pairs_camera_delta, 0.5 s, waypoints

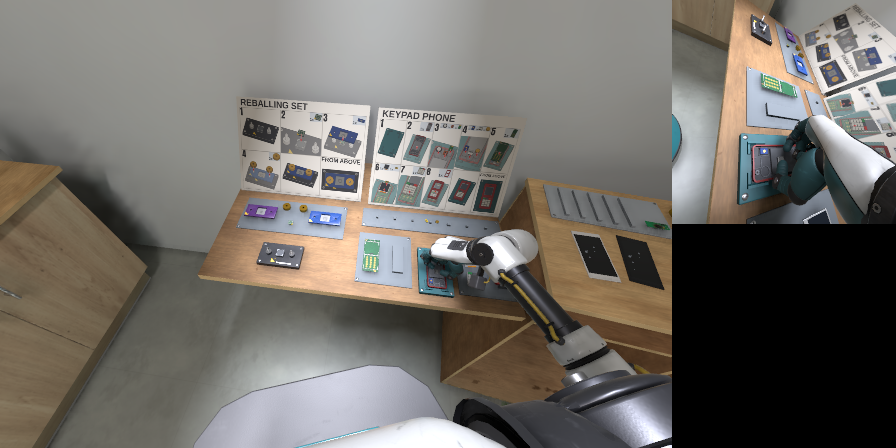R 272 127 767, 1 62 78, -76 -50 41, 5, tips 17 32 106, 18 62 108, 6 43 74, -10 40 66, -22 39 59. Base. Camera 701, 0 -63 -78

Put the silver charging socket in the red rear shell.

position x=-2 y=-2 z=+1 rotation rx=-0.3 ry=-20.2 rz=-24.4 thumb thumb_x=+0 thumb_y=+0 thumb_z=+0 index index_x=+0 index_y=+0 index_z=+0 middle middle_x=+0 middle_y=+0 middle_z=+0 ring ring_x=+0 ring_y=+0 ring_z=+0 little little_x=+0 little_y=+0 little_z=+0 | base forward=+0 left=+0 turn_left=+0.0
